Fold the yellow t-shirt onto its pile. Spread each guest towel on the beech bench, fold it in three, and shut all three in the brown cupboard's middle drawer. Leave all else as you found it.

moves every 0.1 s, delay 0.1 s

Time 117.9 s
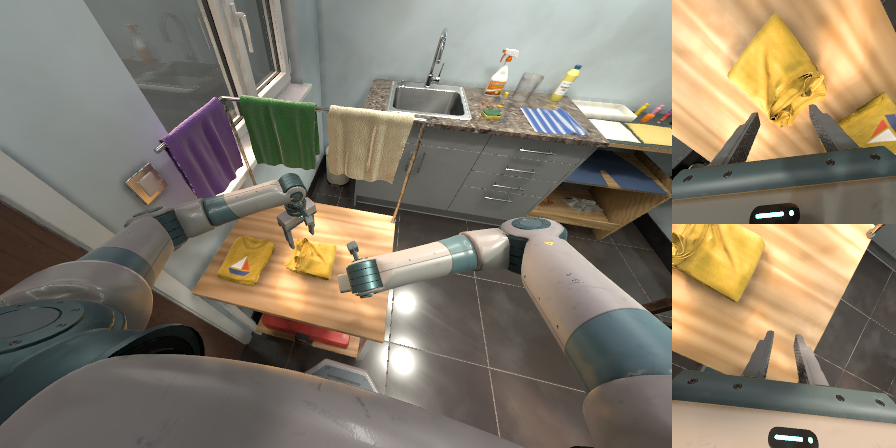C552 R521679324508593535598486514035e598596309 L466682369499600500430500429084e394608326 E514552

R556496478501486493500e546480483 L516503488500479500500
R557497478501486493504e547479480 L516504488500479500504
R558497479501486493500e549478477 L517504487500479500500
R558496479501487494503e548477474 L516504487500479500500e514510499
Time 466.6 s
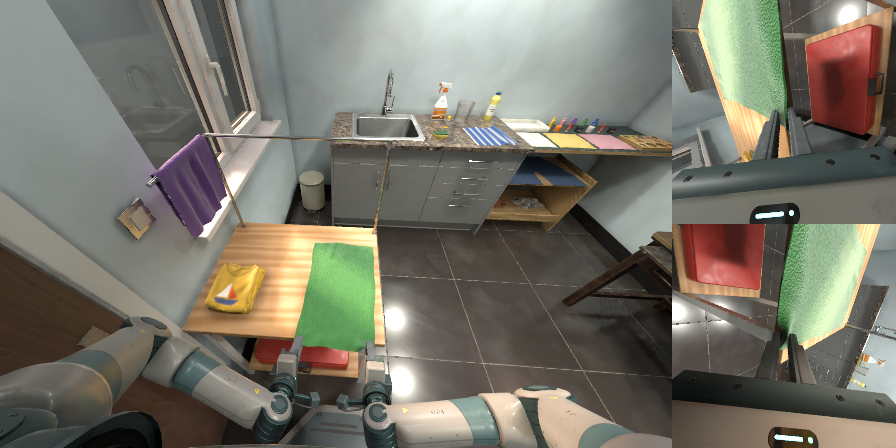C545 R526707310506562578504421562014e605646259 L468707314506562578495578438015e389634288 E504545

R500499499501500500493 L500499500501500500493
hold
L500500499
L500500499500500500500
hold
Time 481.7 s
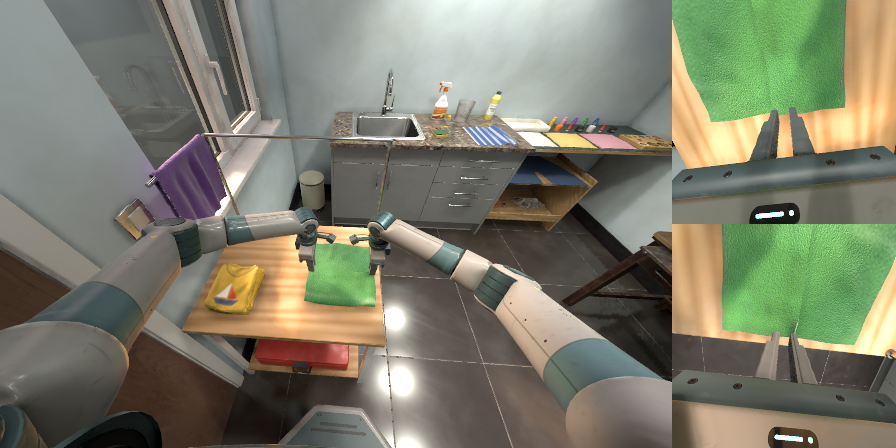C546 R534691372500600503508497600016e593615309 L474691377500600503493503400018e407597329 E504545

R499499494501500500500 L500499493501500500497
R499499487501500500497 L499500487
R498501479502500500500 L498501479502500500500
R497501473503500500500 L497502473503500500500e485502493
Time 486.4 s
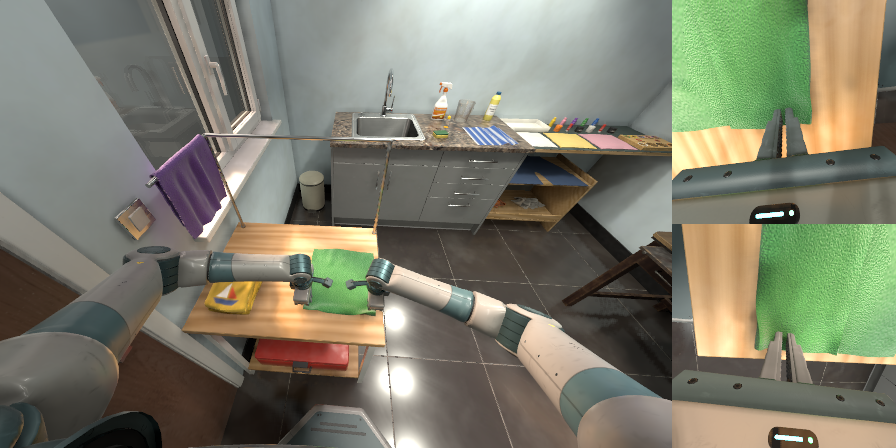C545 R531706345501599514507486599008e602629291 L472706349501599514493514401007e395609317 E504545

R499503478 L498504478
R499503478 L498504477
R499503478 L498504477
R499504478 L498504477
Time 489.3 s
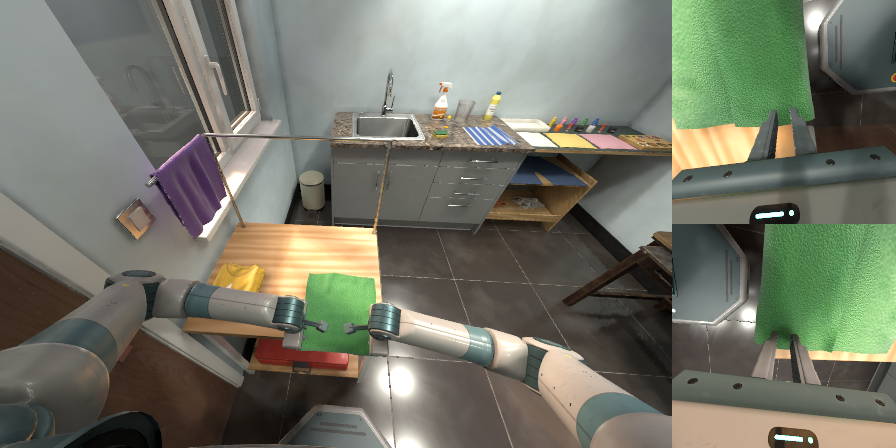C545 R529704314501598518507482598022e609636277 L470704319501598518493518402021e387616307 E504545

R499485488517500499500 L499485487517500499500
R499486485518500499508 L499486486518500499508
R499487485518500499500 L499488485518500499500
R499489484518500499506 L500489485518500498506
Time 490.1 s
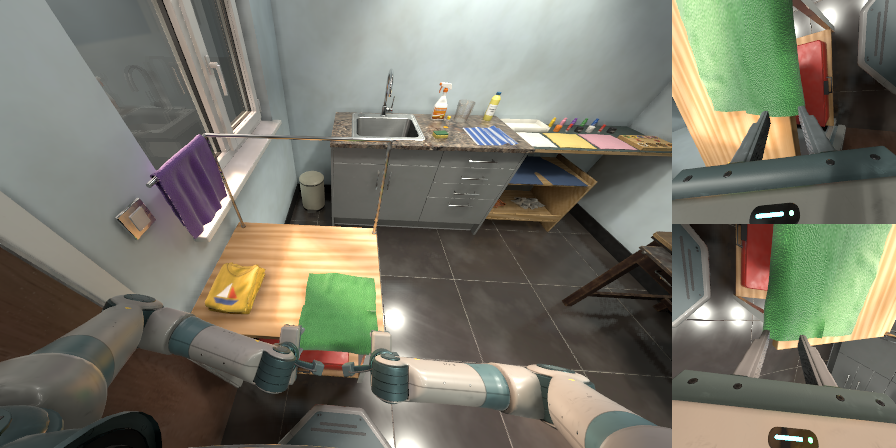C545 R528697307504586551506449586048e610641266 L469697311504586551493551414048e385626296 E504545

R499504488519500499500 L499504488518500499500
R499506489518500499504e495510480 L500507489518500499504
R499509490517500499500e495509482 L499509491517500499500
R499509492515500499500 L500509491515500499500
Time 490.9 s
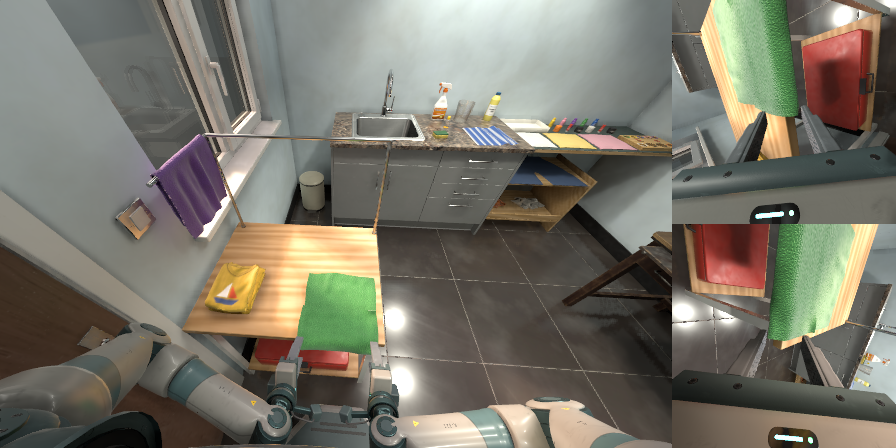C545 R528700302506564577505423564058e608646254 L469701306505563577495577437058e389637285 E504545

hold
R500500499 L500500499500500500500
hold
hold
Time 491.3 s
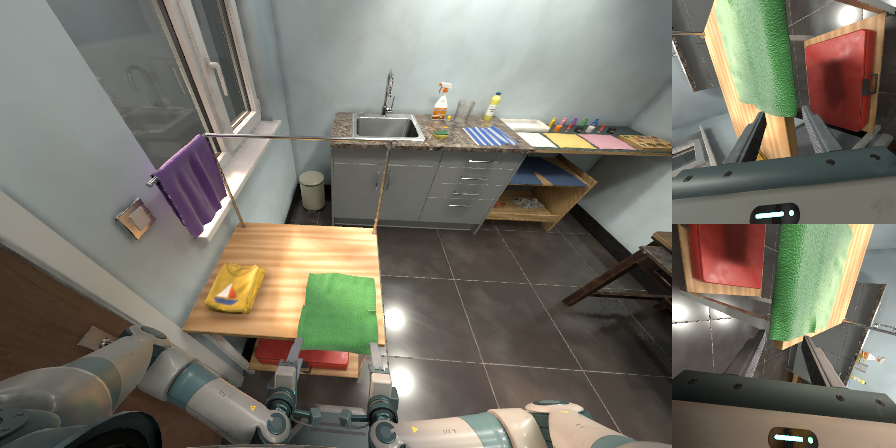C545 R528701301506562578505421562061e607647253 L469701305506562578495578438061e390637284 E504545

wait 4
R501500500
hold
hold
hold
R500502500 L500502499
R500505500 L500505500
R500510500 L500510500
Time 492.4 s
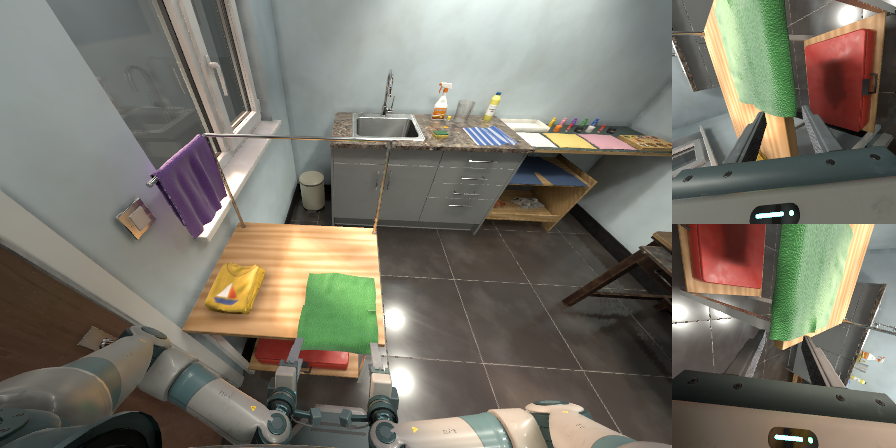C545 R528701302506562578505421562061e607647253 L469702305506562578495578438061e390637284 E504545

R500513499500499500504 L500512500501500500504
R500515500 L500514501
R500514500 L500514502e504501501
R501512502 L500512503
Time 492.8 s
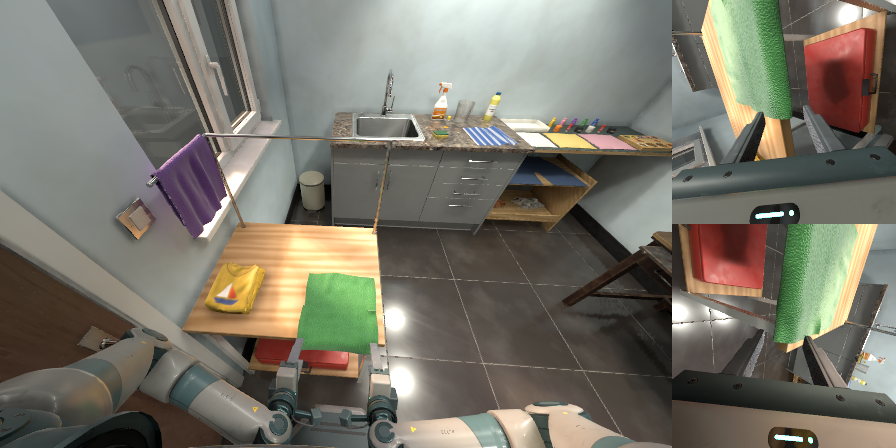C545 R528706302506562578504421562065e607647252 L469705306505561579495579439065e391638283 E504545

R501509504 L500509505
R501507508 L500506508
R501505511 L501504512
R501503513 L501503514
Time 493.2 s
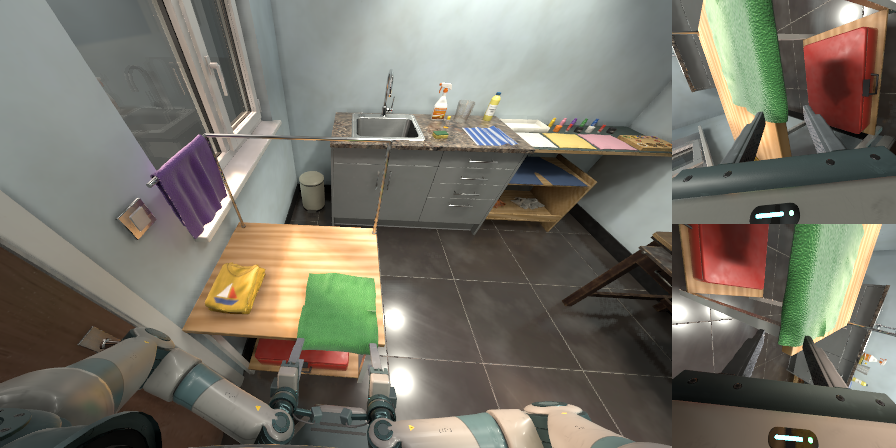C545 R528709303505562578504421562065e607647252 L469709308505561579495579439065e391638284 E504545

R501502514e499498511 L501502514
R501500513e499498511 L501501512
R501500510501500500491e499498509 L501500509500500500491
R500499505 L501498506
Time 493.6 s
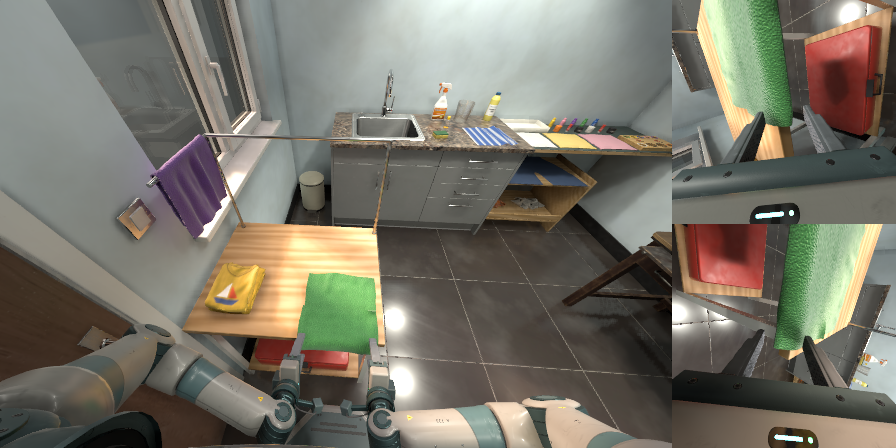C545 R528710308505562578504421562065e606646255 L469710312505561579495579439065e391637285 E504545

R500497502500500500490 L501497503500500500483
R500495501 L500496501
R500495501500500500489 L500495500500500500490
R501495501 L500495500
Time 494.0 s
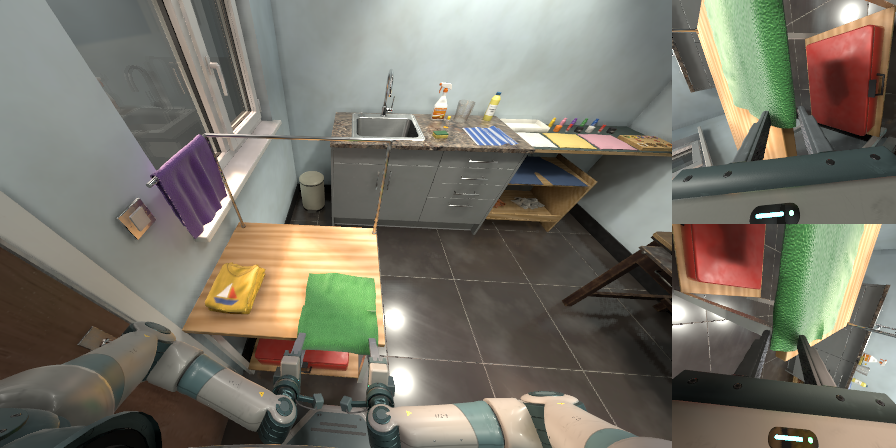C545 R528709309505562578504421562047e606646256 L469709314505561579495579439047e391637286 E504545

R501495500500500500490 L500495500500500500490
R500494500 L500495500
R500495500500500500490 L500495499500500500490
R500496500 L500496499
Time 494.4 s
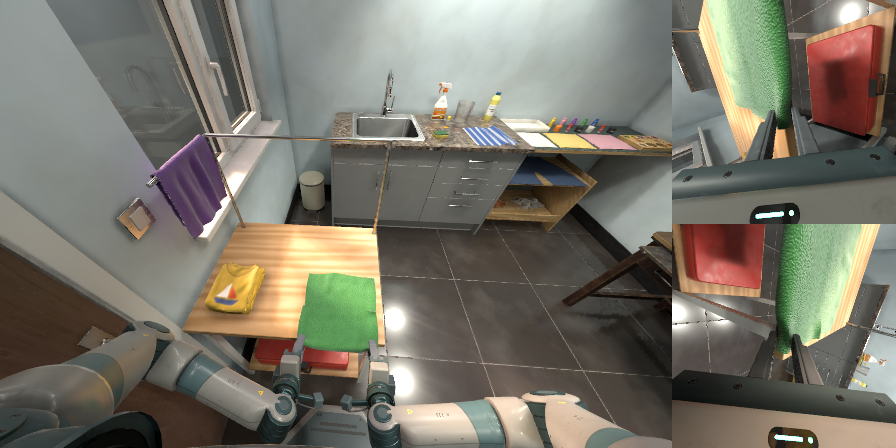C545 R528708310505562578504421562026e607646257 L469708314505562579495579439027e391636286 E504545

R500497499 L500497499
hold
R500498499
hold
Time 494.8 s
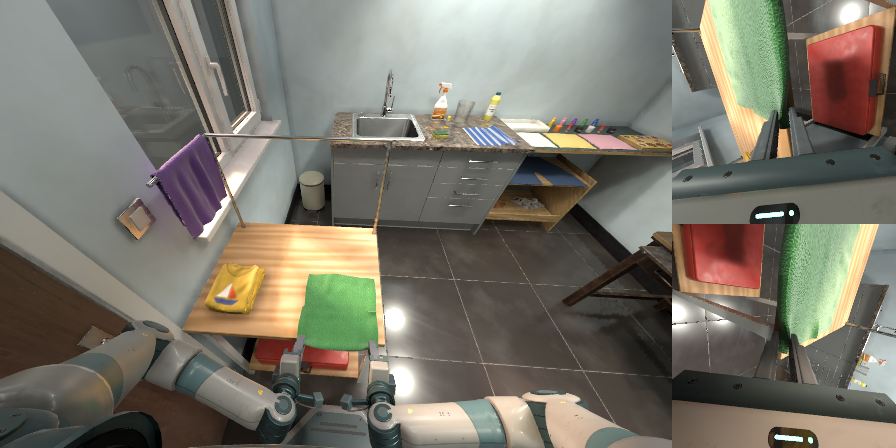C545 R528707310505562578504421562017e607646257 L469707314506561579495579439017e390636287 E504545

R500499499500500500492 L500499499500500500491
R500499500500500500492 L500499499500500500491
R500499500500500500494 L500499499500500500494
R500499500500500500494 L500500499500500500494
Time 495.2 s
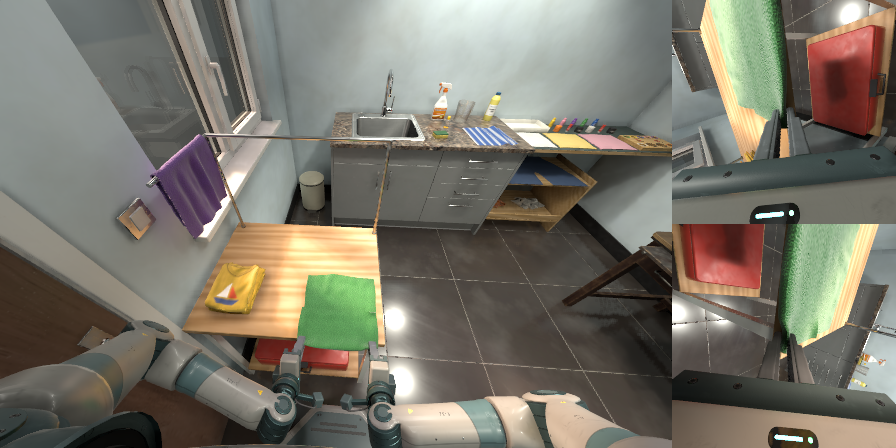C545 R528707310505562578504421562011e607646257 L469707314506561579495579439012e390636287 E504545

R500500499 L500500499500500500495
L500500499500500500495
L500500499500500500495
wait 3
R500495499499500500500 L500497500497500500500
R500491500497500500500 L500492500495500500500e497492510
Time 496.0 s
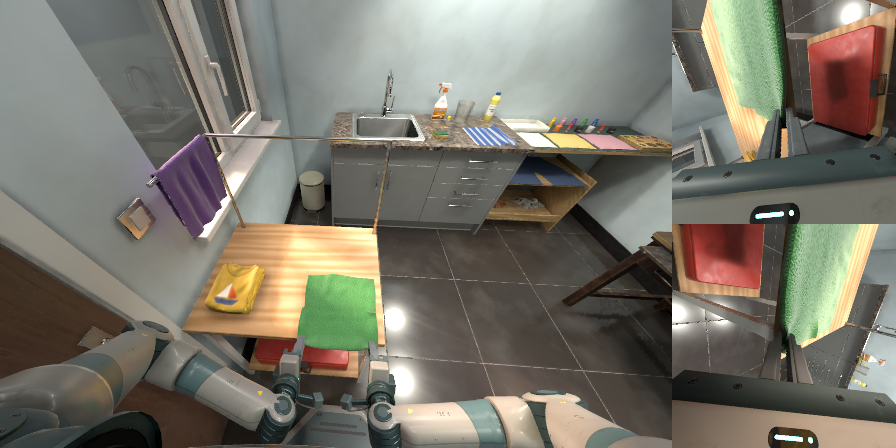C545 R528707310505562578504421562009e607646257 L469706314506561579496579439009e390636287 E504545

R500485501494500500500 L500486502492500501500
R500481503492500500500 L500481504491500501500
R500478504490500500500 L500479505490500501500
R501477505489500500500 L501477506489500501500
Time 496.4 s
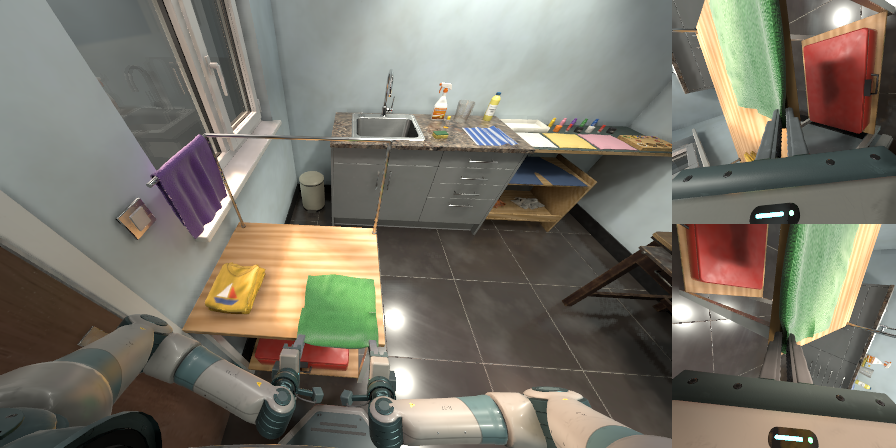C545 R528703310505566575504425565009e608645258 L469703314505566575495575434008e389633290 E504545

R501477507489500501500 L501478507489500501500
R501478508489500501500 L501478509489500501500
R501479510489501501500e502489524 L501479510489500501500
R501479511488501501500e501488525 L501479512489500501500
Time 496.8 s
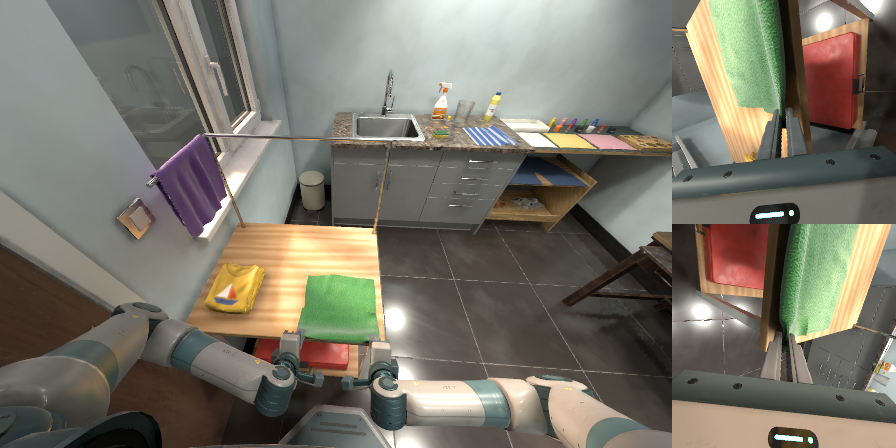C545 R529695313505575566505434575009e610641265 L470696317505576565494565424008e386627296 E504545

R501480513488500500500e501488526 L501480514489500501500
R501481514488500501500e501488525 L501482515489500501500
R501482516489500501500 L502483516489500501500
R502483516489500501500 L502484517488500501500
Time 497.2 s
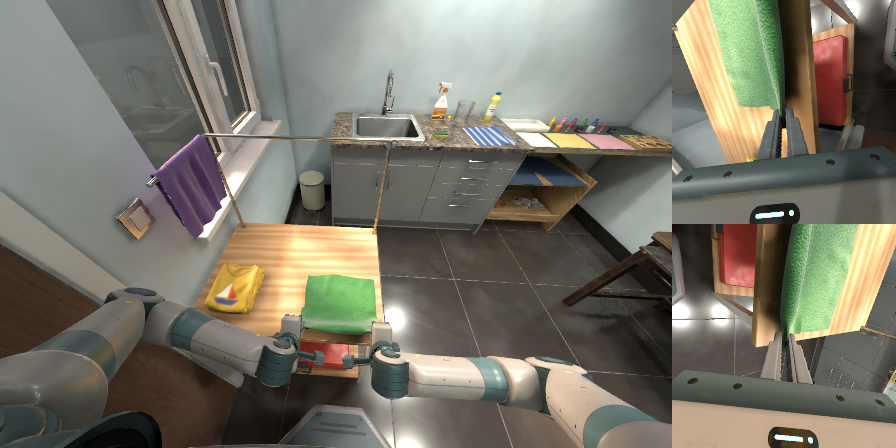C545 R529689317504583556506444583009e610637272 L470690322504583556494556417008e385620302 E504545

R502484518489500501500 L502485518488500501500e499474523
R502485519488500501500 L502486519488500500500e499474522
R502487520488500501500 L502487521489500500500e500474521
R502489521488500501500 L502489521489500501500
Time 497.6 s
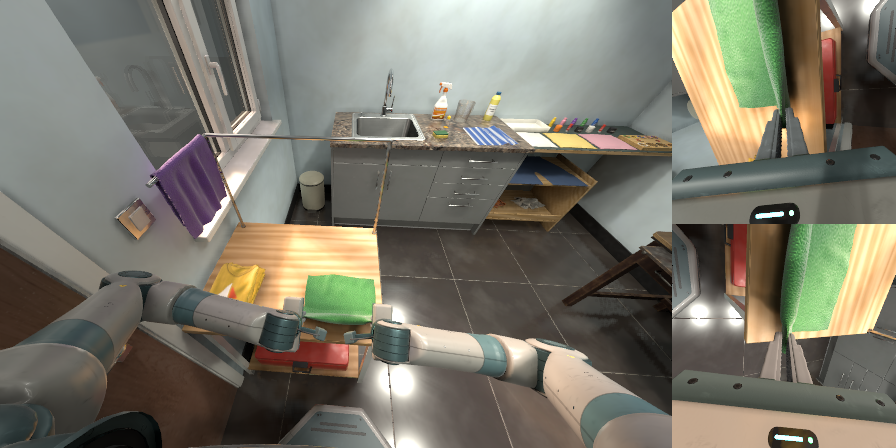C545 R529685323503589546506454589008e610633280 L470685328503589545493545411008e385613309 E504545

R502490522489500501500 L502490522489500501500
R501491522489500501500 L502491522489500501500
R502493523489500501500 L502493523489500501500
R502494523489500501500 L502494523489500501500
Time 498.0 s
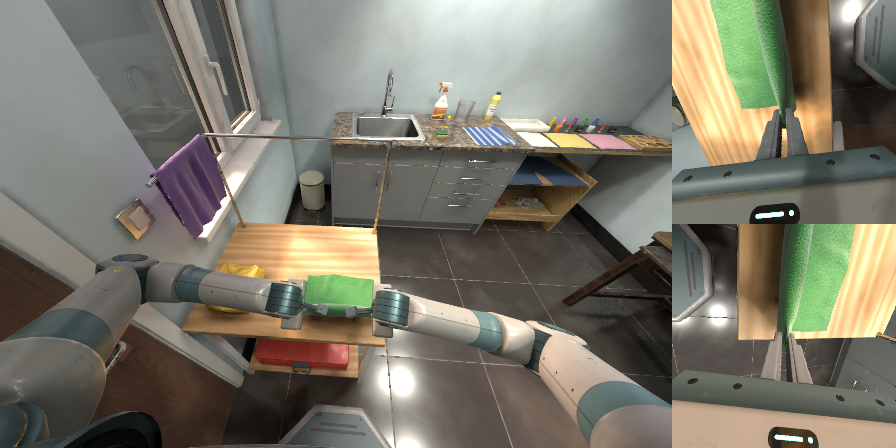C545 R530682330503594534507465594008e609629286 L471683335502594534493534406008e386606314 E504545

R502496523489500501500 L502496523488500500500
R502497523489500501500 L502498523488500500500
R502499523489500501500 L503499524489499500500
R502500523489500501500 L503501523489500501500
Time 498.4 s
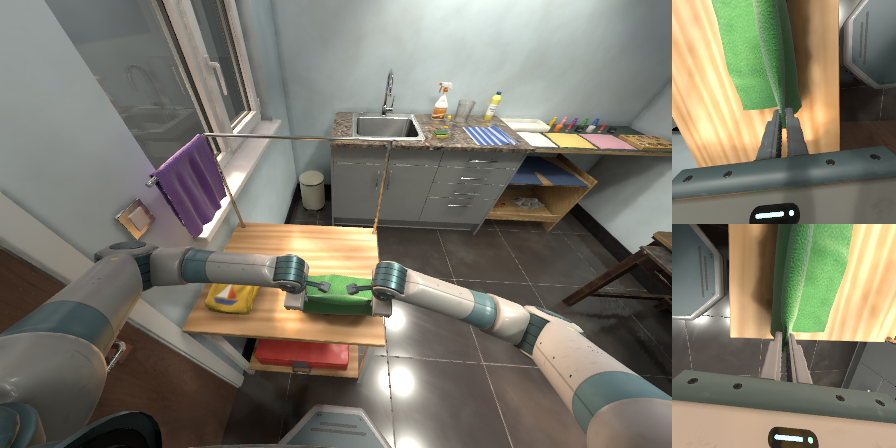C545 R531681337502597523507477597008e608625292 L471682342502598522493522403008e388601318 E504545

R502502523488500501500 L503502523489500501500
R503504523489500501500 L502504523489500501500
R503506523489500501500 L502506522489500500500
R502507522489500501500 L502507522489500500500
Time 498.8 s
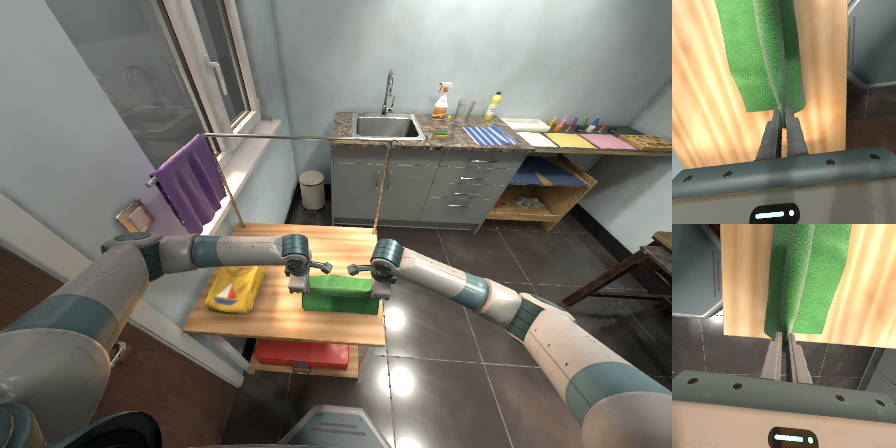C545 R531682345501599510507490599008e604622298 L472683350500600510493510401008e392599322 E504545

R502508521489500501500 L502508521489500501500
R502510520489500501500 L501510520489500501500
R502511520489500501500 L502512519489500501500
R502513519489500501500 L501513518490500501500
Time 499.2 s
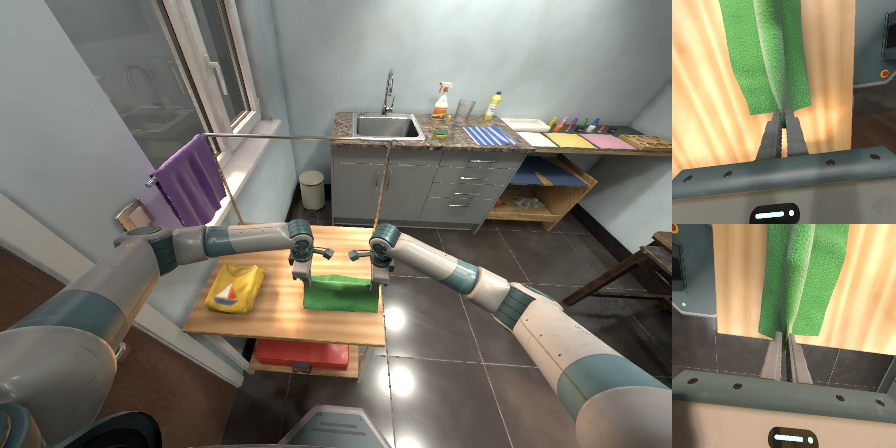C545 R532685351500600500507500600008e601620301 L473686356500600499492499400008e396599324 E504545

R502514517489500501500 L502514517490500501500
R502515516490501500500 L501515516489500501500
R502516514490501500500 L501516514489500501500
R502517513489500500500 L501517513489500501500
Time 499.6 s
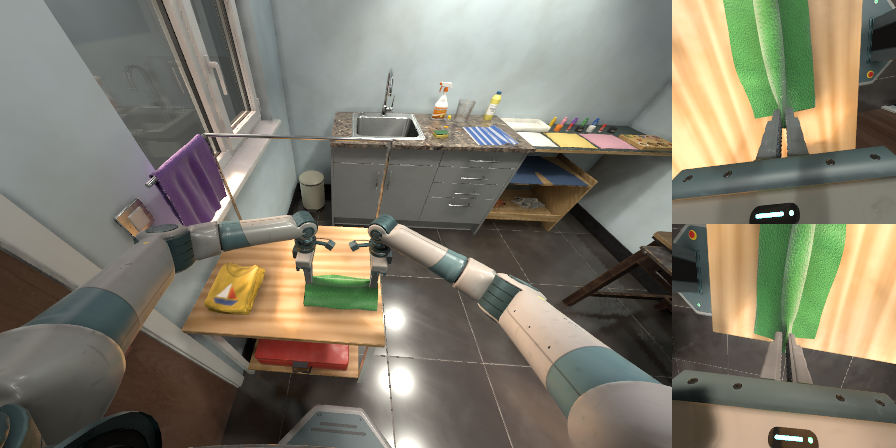C545 R532690357499599487507513599008e594619306 L473690362499599487492487401008e404600327 E504545

R501518512489500501500 L501518512490500501500
R501518511489500501500 L501519510490500501500
R501518509491500501500 L501518508490500501500
R501515506492500500500 L501516506491500501500
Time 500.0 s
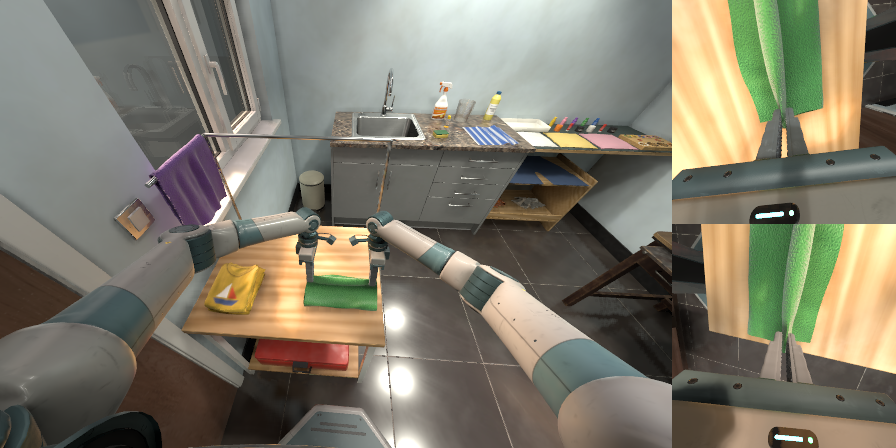C546 R533696362498596474507526596008e582617311 L474697366498596473493473404008e417604329 E504545

R501512504494500500500 L501512504493500501500
R501509502495500500500 L500509501
L500505500498500500500
L500502499499500500500
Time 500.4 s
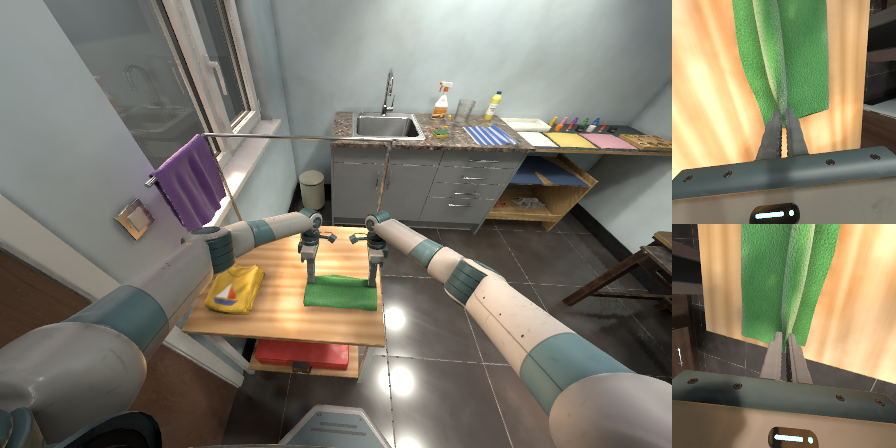C546 R533700363498594467507533594008e576616313 L474701368498594466493466406008e424605329 E504545

hold
hold
hold
R500500500501500500511 L500499501501500501511
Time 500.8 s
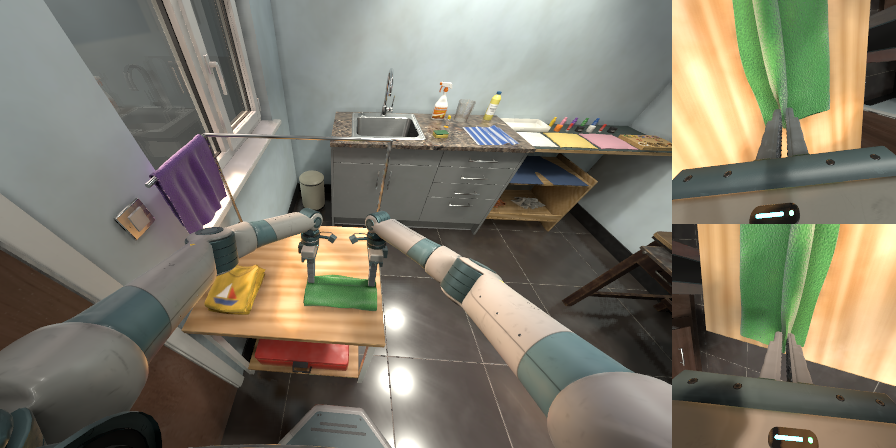C545 R533701364498594466507534594008e575616314 L474702368498594465493465406008e426605330 E504545

R500500502501500500519 L500498503502499501519
R500500506503500500500 L500497506504499500500
R501499509505500500503 L501496510506500500503
R501498513508500500500 L501497513508500499500
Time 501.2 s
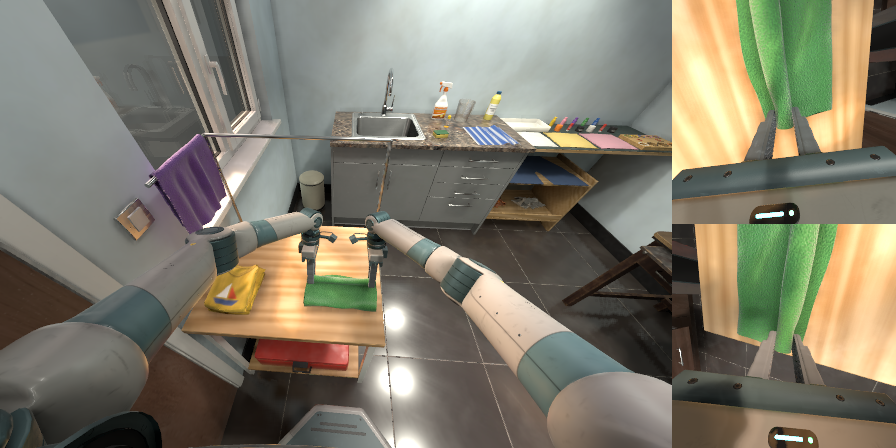C546 R533701365498594467507533594027e575616314 L474702369497594467494467406027e426605329 E504545

R501498515509500500500 L501498516509500499500e499494503
R502498518510500499500 L501498518510500499500
R501498519510500499500 L501498519510500499500
R501497517510500499500 L501498517510500500500
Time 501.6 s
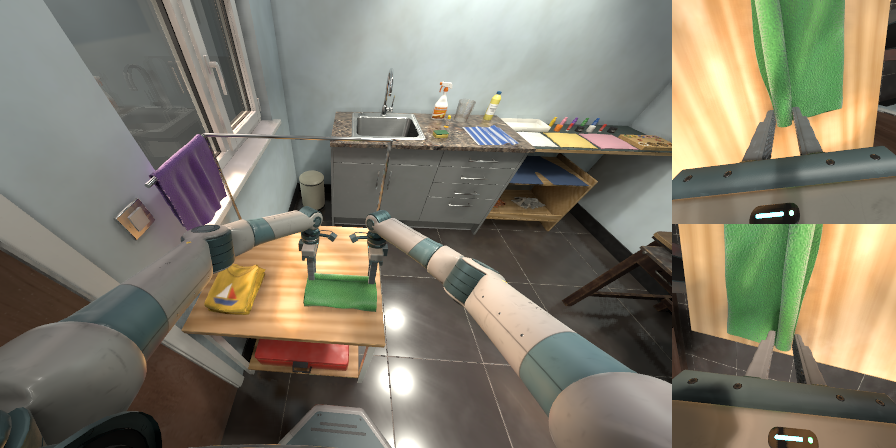C546 R533701370498597477507523597030e577615314 L474701375498597477493477403030e423603330 E504545

R501496514510500499497 L501497513509500500497
R501493508509500500500 L501493508509500500500
R501489504508500500497 L501488504508500499496
R501486500507500500500 L500485500507500499500
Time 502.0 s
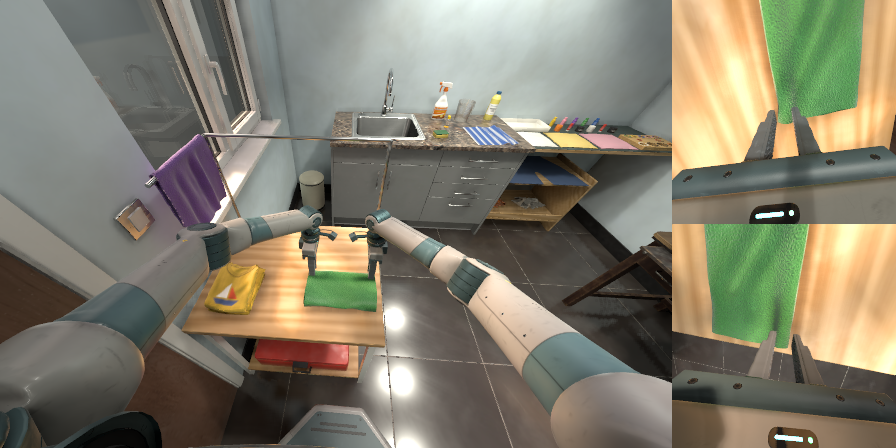C546 R534700374499599486507514599027e579616313 L474701379498599485493485401027e421602330 E504545

R500484498506500500497 L500483498506500499497
R500485495505500500500 L500485496506500499500
R499486494505500500500 L500486494505500499500
R500488492505500499500 L500488492505500499500
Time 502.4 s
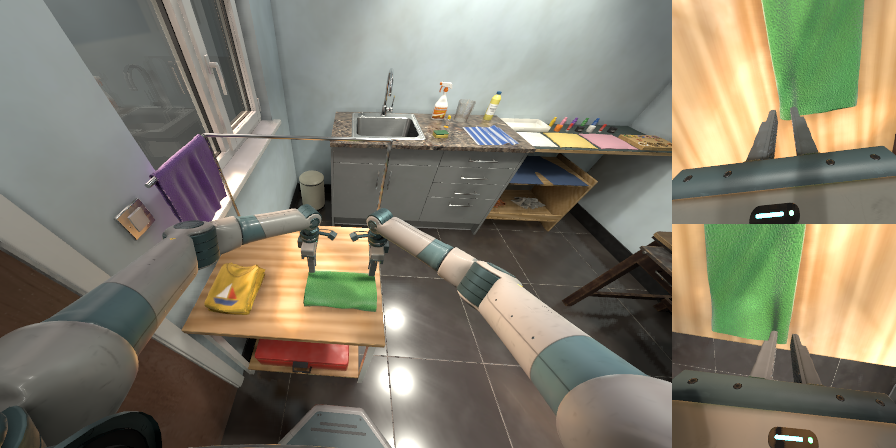C546 R534696374499600494507506600023e586616311 L475696379499600494493494400023e413600330 E504545

R500489490505500499496 L499489490504500500496
R499490488504500500500 L499490488504500500500
R499491486504500500500 L499491486504500500500
R499492486504500500500 L499492486504500500500
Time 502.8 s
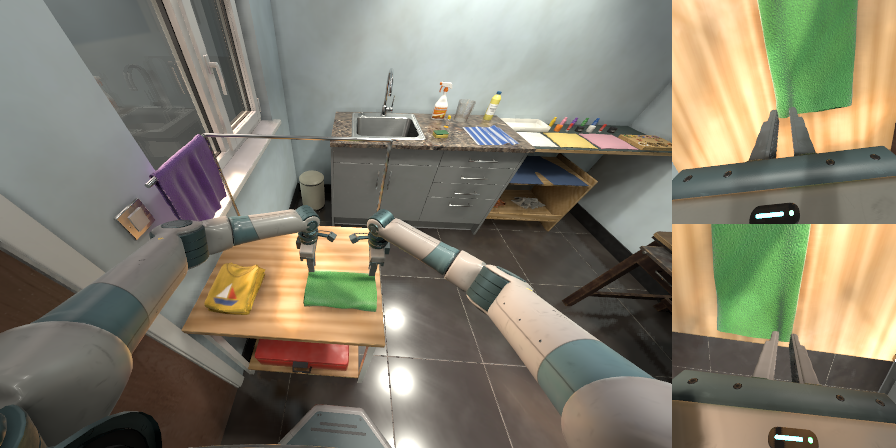C546 R534693372500600499507501600019e590617309 L474693377499600498493498400019e409599329 E504545

R499494486504500500500e511501495 L499494486504500500500
R500495489 L499495488
R499497492502500500497 L500497491502500500497
hold
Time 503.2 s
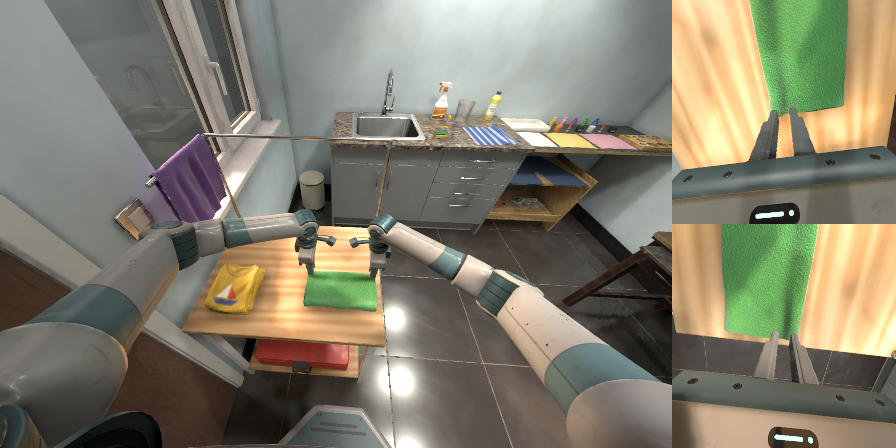C545 R533691368500600503507497600018e595618307 L474691373499600503493503400017e404599328 E504545

R500499497 L500499497
hold
hold
hold
hold
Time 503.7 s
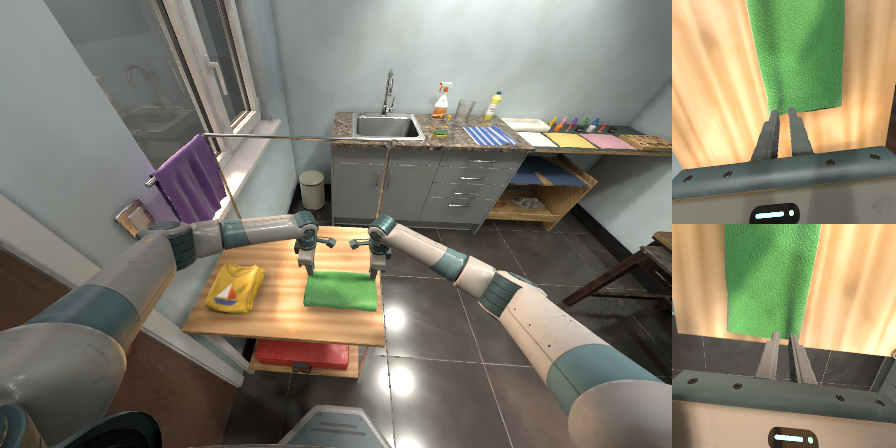C545 R533691367500600504507496600016e595618306 L474691372499600503493503400016e404599327 E504545

hold
R499499494 L500499494
R498500488501500500497 L501500488501500499497
R497502481502500500500 L501502481502500499500e492502496
R496505476503500500500 L501504476503500499500
R495508474504500499500 L501507474504500499500
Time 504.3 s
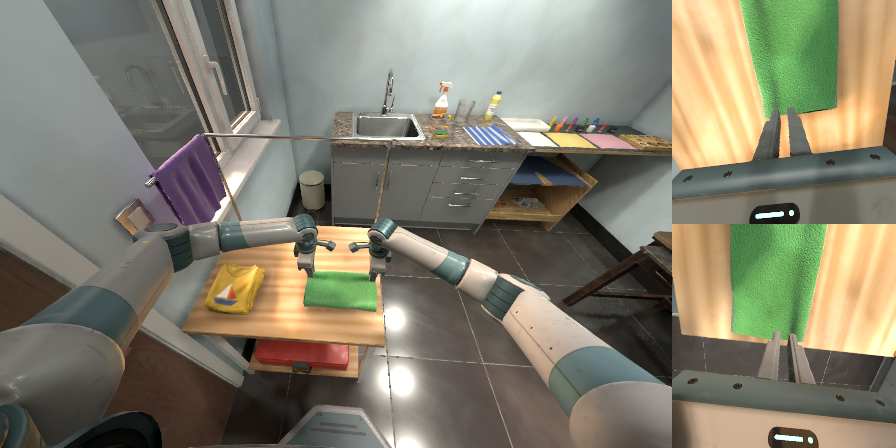C546 R532691363500600505507495600013e597619304 L474691367500600505493505400013e401599326 E504545

R496511474504500499497 L501510474505500499497
R496513478504500499500 L502513476505501499500
R497515481504500500500 L502515480504501499500
R497516487504499500500 L502516486504500500500
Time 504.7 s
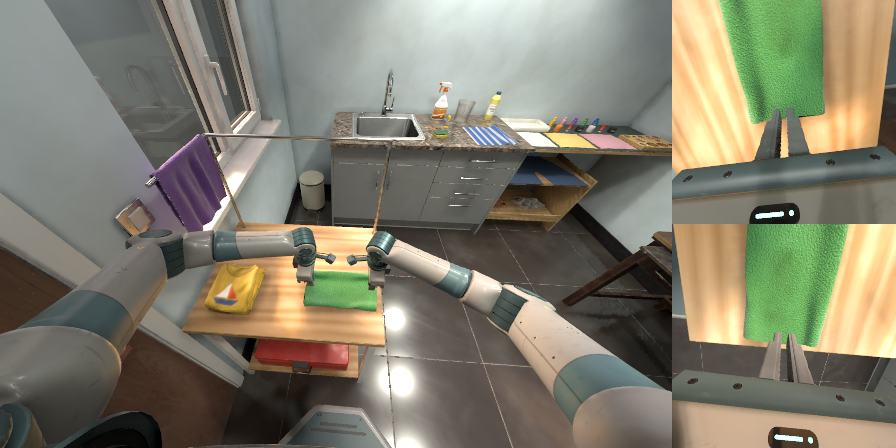C545 R531695357501600509507491599010e599622300 L475695361501600510493510401010e399602324 E504545

R498517491504499500500 L501517491504500500500
R499517496 L501518495
R500517499502500500503 L500517499
R500515500501500500503 L500515501
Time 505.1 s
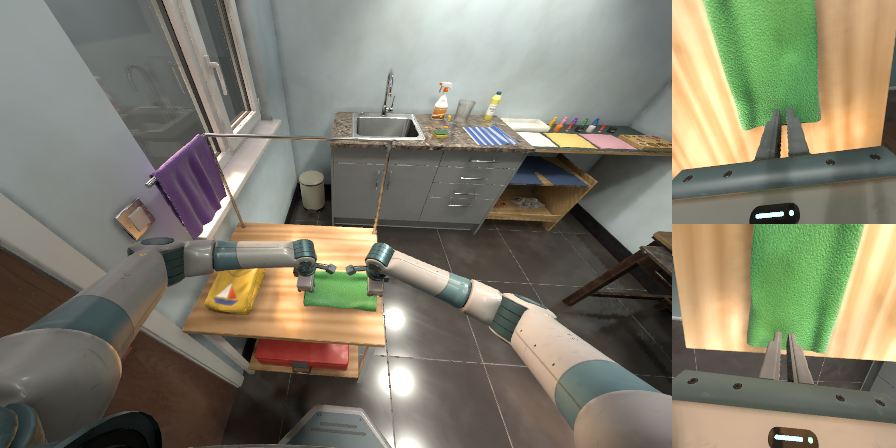C545 R531701354501599513507487599013e599626297 L475701358501599513493514401010e399606321 E504545

R500512501501500500496 L500511501
hold
L501502500
R500500499500500500500
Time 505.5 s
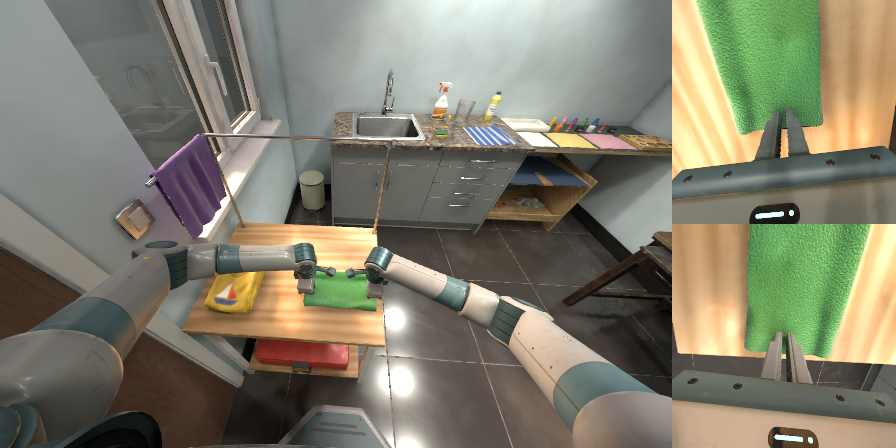C545 R531704355501599514507486599008e598627296 L475704359501599514493514401010e399607321 E504545

L500500499500500500497
hold
hold
L500499499500500500505
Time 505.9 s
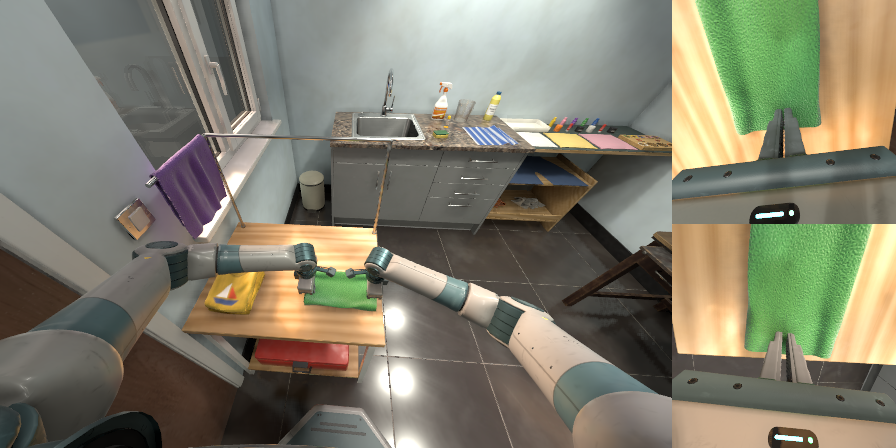C545 R531704355501599514507486599008e598627296 L475704359501599513493513401004e400608321 E504545

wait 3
L500500499
R500501500 L500501500501500500500
R500502500 L500502500
hold
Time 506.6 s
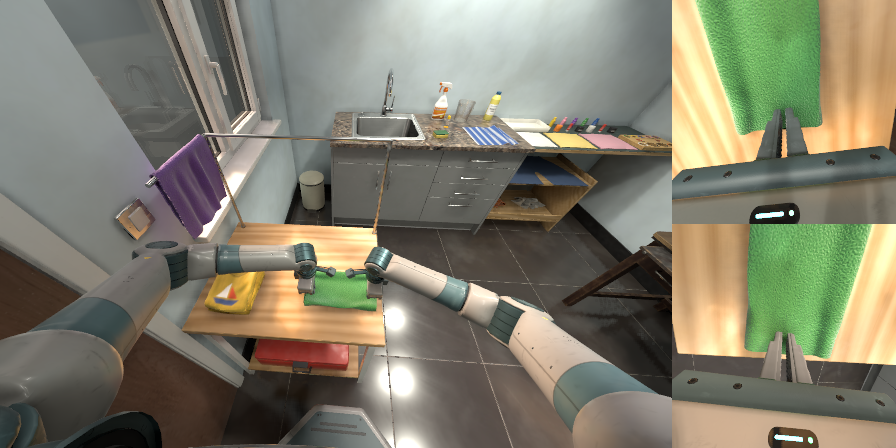C545 R531704355501599514507486599008e598627296 L475704359501599514493514401008e400608321 E504545

R500500499
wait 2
R500500500
hold
R500500497 L500500497
R500500494 L500500494
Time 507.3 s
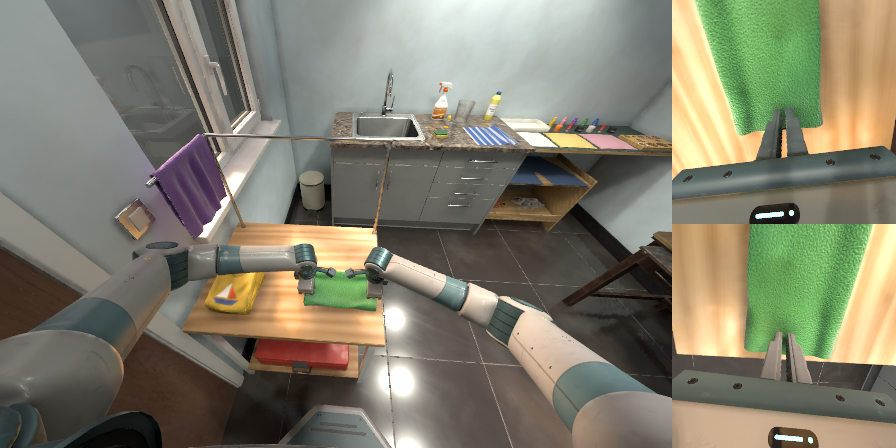C545 R531705355501599514507486599008e598627296 L475705359501599514493514401008e400608321 E504545

R500501490 L499500490
R499501486 L499501486
R499501483 L499501483
R499501481 L498502480
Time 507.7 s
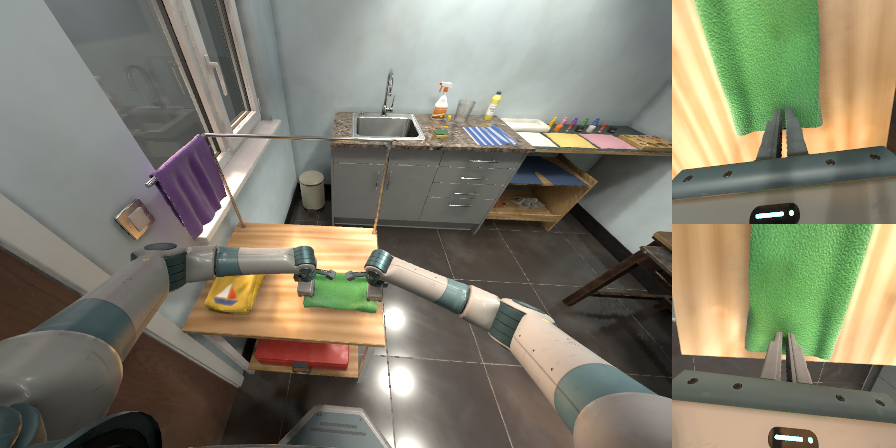C545 R530705352501599514507486599008e599628295 L475705356501599514493514401008e399608320 E504545

R499502480 L498502479
R499502479 L498503479
R499503479 L498503479
R499503478 L498503478
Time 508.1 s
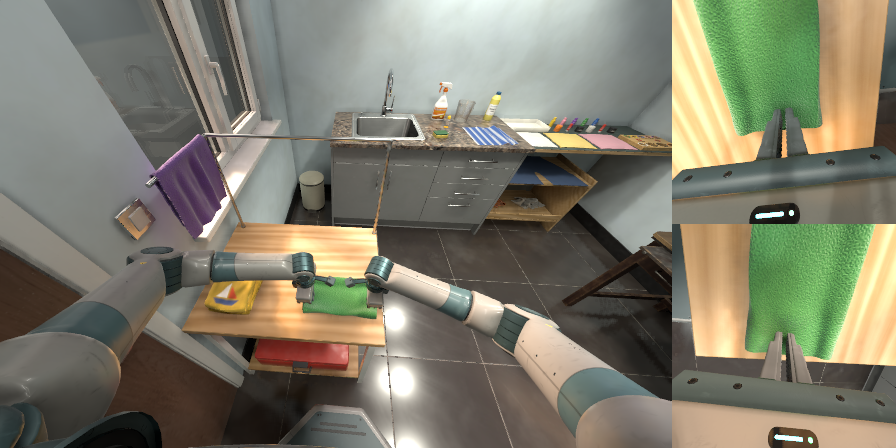C545 R530705346501599514507486599008e601629292 L474705350501599515493515401007e396610318 E504545

R499503478 L498503477
R499503478 L498504477
R499503478 L498504477
R499503478 L498504477
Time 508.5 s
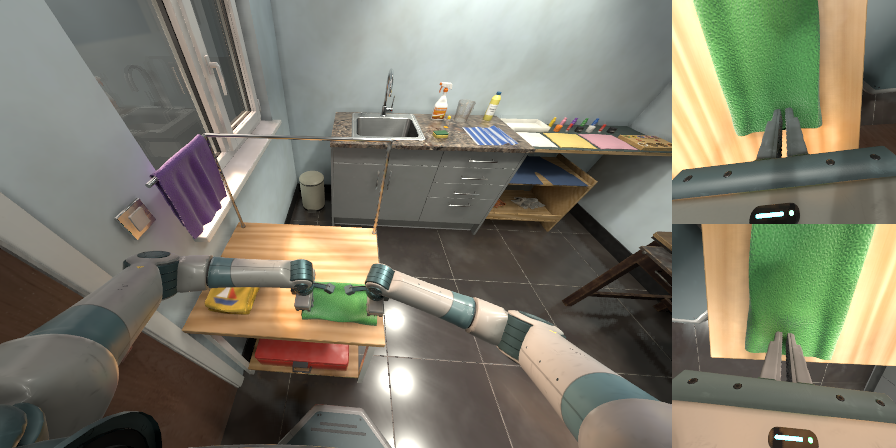C545 R530705341501599514507486599008e602631290 L474705345501599515493515401007e395611317 E504545

R499503478 L498504477
R499504478 L497504477
R499504478 L498504476
R499504477 L497504476
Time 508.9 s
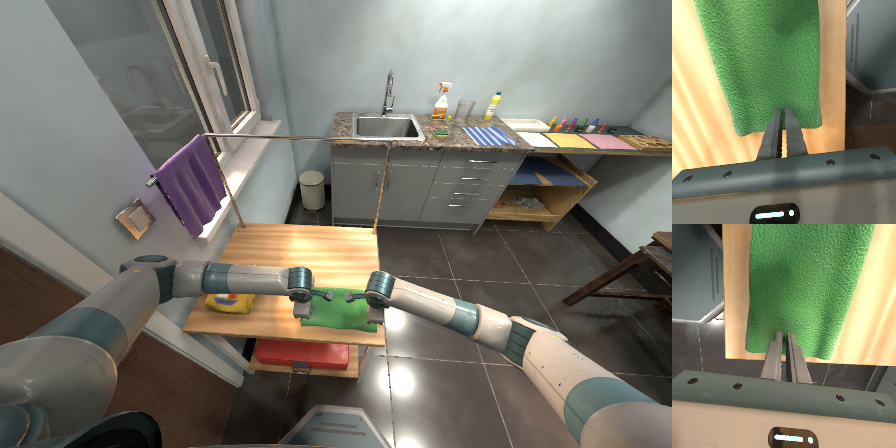C545 R529705334501599515507485599008e604632286 L474705339501599515493515401007e393613314 E504545

R499504477 L498504476
R500504477 L497504477
R499504477 L498504477
R499504477 L497504476
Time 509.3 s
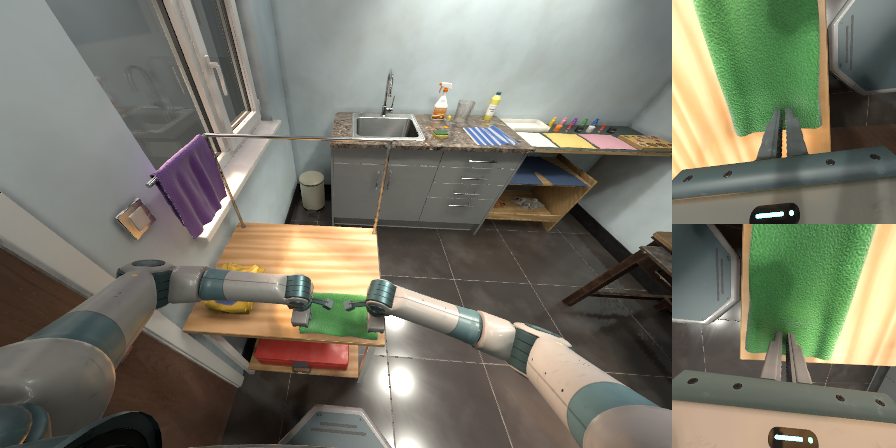C545 R529705328501599515507485599008e605634284 L473705332501599515493515401007e392614312 E504545

R499504477 L497504476
R500504477 L497505477
R500504478 L498504478
R500504481 L498504480
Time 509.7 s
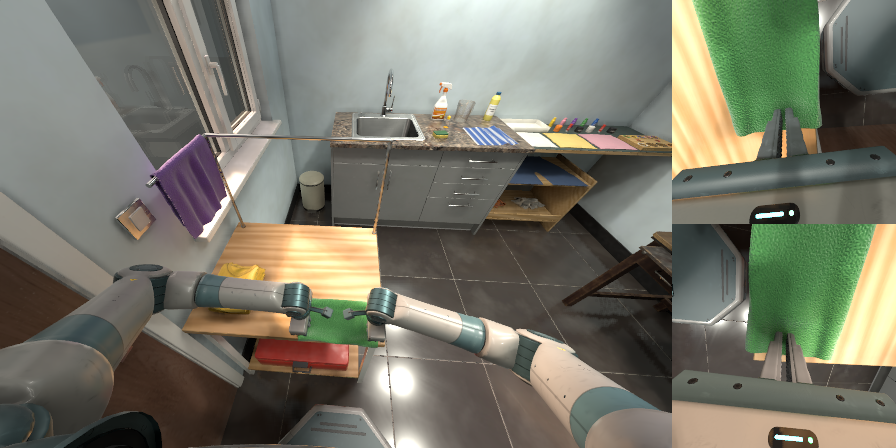C545 R528705322501599515507485599008e606635281 L473705327501599515493515401007e390616310 E504545

R500504484 L498504483
R500504488 L498504486
R500504491
hold
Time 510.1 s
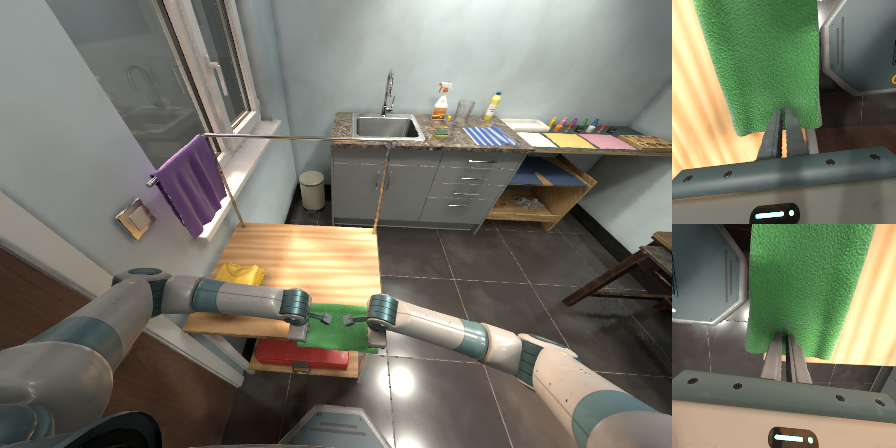C545 R528706319501599514507486599008e606636279 L473705323502599515493515401007e390617309 E504545

hold
L499504496
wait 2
R501501496 L499502495
R501499495500501500504 L499499495500500500504
R501495495501501500500 L498496494
